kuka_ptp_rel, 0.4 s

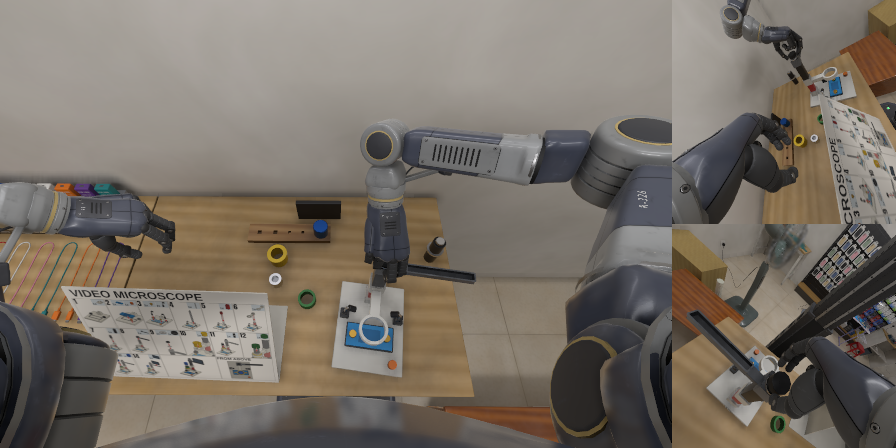R joints 25 79 -104 89 110 -95 -122, 334 -104 301, 1 0 -100, -100 -10 -1, 43, tips 15 18 124, 24 76 125, 6 76 125, -10 40 66, -21 39 59. L joints 95 45 -64 108 87 -108 -62, 323 332 371, 0 0 -100, -36 93 0, 34, tips 15 -22 124, 24 -71 126, 6 -71 125, -10 -40 66, -21 -39 60. Torso joints 830. Base. Head 0 60. Camera 100 1 854, 49 0 -87, 0 -100 0

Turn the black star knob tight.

R: PTP_REL {A1 -5.27, A2 1.21, A3 -1.25, A4 0.16, A5 -3.54, A6 -4.33, A7 -10.66}
R: GRIP(30.6)
R: SET_thumb({thumb_x 0.2, thumb_y 2.8, thumb_z 0.1})
R: SET_index({index_x 0.0, index_y -3.8, index_z 0.0})
R: SET_middle({middle_x 0.0, middle_y -4.5, middle_z 0.0})
L: PTP_REL {A1 -0.09, A2 0.03, A3 0.01, A4 0.08, A5 0.00, A6 0.03, A7 0.15}
L: GRIP(33.5)
